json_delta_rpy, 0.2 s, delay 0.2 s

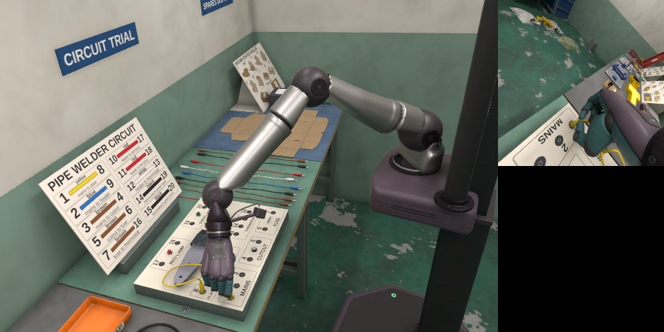R 370 538 846, 0 1 -100, -50 87 1, 0, tips 18 36 106, 19 52 108, 7 44 66, -10 41 58, -22 41 53. Base. Camera -59 1083 1591, 46 -73 -50, -86 -50 -7

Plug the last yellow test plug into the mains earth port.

{"arm": {"position": {"x": 1.1, "y": 2.2, "z": -0.8}, "middle": {"middle_x": 0.0, "middle_y": 1.0, "middle_z": -0.7}, "little": {"little_x": -0.2, "little_y": 0.7, "little_z": -1.2}}}
